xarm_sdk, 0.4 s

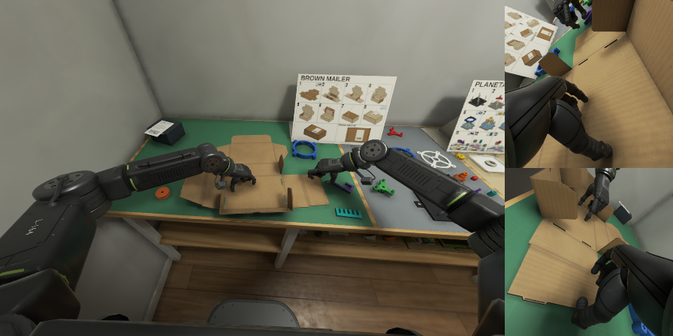R 530 -231 31, 4 11 -99, 27 96 12, 25, tips 13 13 91, 13 66 92, 5 37 63, -8 34 56, -18 33 50. L 510 50 13, 1 0 -100, -42 91 0, 49, tips 13 3 104, 12 -81 104, 5 -37 62, -9 -33 56, -18 -32 50. Base. Head 2 47. Camera 127 2 527, 68 2 -73, 4 -100 0
right.set_servo_cartesian([529.6, -231.3, 31.4, 173.2, 0.4, 164.4])
right.set_gripper_position(266)
right.move_thumb(13.3, 13.3, 90.8)
right.move_index(13.3, 65.6, 91.6)
right.move_middle(4.8, 36.7, 62.7)
right.move_ring(-8.1, 34.0, 55.8)
right.move_little(-17.6, 32.6, 50.1)
left.set_servo_cartesian([510.0, 49.5, 13.0, -179.9, 0.4, -155.0])
left.set_gripper_position(517)
left.move_thumb(12.7, 2.8, 103.7)
left.move_index(12.4, -80.9, 104.4)
left.move_middle(5.2, -36.7, 62.4)
left.move_ring(-8.5, -33.5, 55.8)
left.move_little(-18.3, -32.3, 49.8)
base.move(0.0, 0.0, 0.0)
head.move(2.1, 47.1)

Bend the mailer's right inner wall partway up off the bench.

right.set_servo_cartesian([524.8, -235.4, -4.0, 173.3, 0.3, 164.9])
right.set_gripper_position(265)
right.move_thumb(13.3, 13.3, 90.9)
right.move_index(13.1, 65.0, 91.6)
right.move_middle(4.8, 36.7, 62.8)
right.move_ring(-8.1, 34.1, 56.0)
right.move_little(-17.9, 32.6, 50.8)
left.set_servo_cartesian([509.1, 50.4, -4.3, -180.1, 0.0, -155.3])
left.set_gripper_position(355)
left.move_thumb(11.8, -9.0, 104.7)
left.move_index(15.2, -78.5, 105.9)
left.move_middle(4.4, -36.6, 62.4)
left.move_ring(-8.6, -33.0, 55.4)
left.move_little(-18.1, -32.3, 49.8)
base.move(0.0, -0.1, 0.0)
